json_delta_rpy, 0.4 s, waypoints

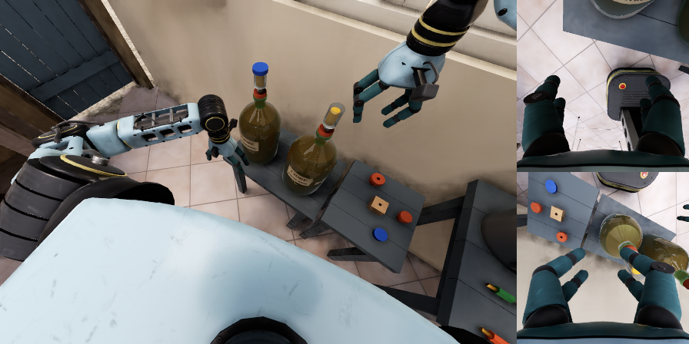R 469 -82 376, 0 -1 -100, -21 98 -1, 46, tips 19 -31 131, 19 31 131, -19 31 131, -19 -31 131. L 350 258 120, 0 0 -100, 0 -100 0, 112, tips 19 66 131, 19 -66 131, -19 -66 131, -19 66 131. Base. Camera 110 27 652, 41 19 -89, 42 -91 0

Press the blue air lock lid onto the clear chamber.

{"right": {"position": {"x": -55.3, "y": -123.1, "z": -96.8}, "rotation": {"roll": 0.0, "pitch": 0.5, "yaw": 0.0}, "thumb": {"thumb_x": 0.0, "thumb_y": -0.2, "thumb_z": 0.0}, "index": {"index_x": 0.0, "index_y": 0.3, "index_z": 0.0}, "middle": {"middle_x": 0.0, "middle_y": 0.1, "middle_z": 0.0}, "ring": {"ring_x": 0.0, "ring_y": -0.1, "ring_z": 0.0}}, "left": {"position": {"x": 0.0, "y": -0.3, "z": 0.2}, "rotation": {"roll": 0.1, "pitch": -0.1, "yaw": 0.0}}}
